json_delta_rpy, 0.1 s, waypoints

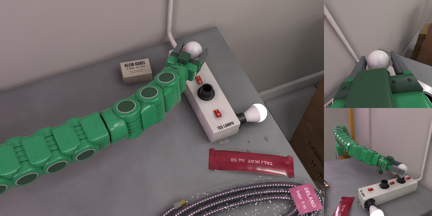R 1092 169 900, 72 66 -21, 68 -74 0, 72. Camera 561 -726 2169, 23 48 -84, 92 -39 3

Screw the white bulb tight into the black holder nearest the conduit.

{"arm": {"position": {"x": 0.5, "y": -0.7, "z": -0.5}, "rotation": {"roll": 0.1, "pitch": -0.1, "yaw": -0.2}, "grip": 0.59}}
